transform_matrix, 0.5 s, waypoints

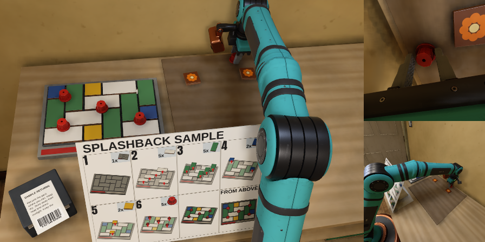R 907 -296 33, 17 -3 -99, -96 21 -17, 36. Base. Camera 111 231 884, 54 -24 -81, -32 -95 6
matrix: -0.208 -0.964 0.165 0.907 -0.978 0.206 -0.034 -0.296 -0.001 -0.169 -0.986 0.033; gripper: 0.036
base: 0.000 0.000 0.000

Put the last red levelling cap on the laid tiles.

matrix: -0.208 -0.963 0.173 0.906 -0.978 0.205 -0.035 -0.296 -0.002 -0.176 -0.984 0.031; gripper: 0.016
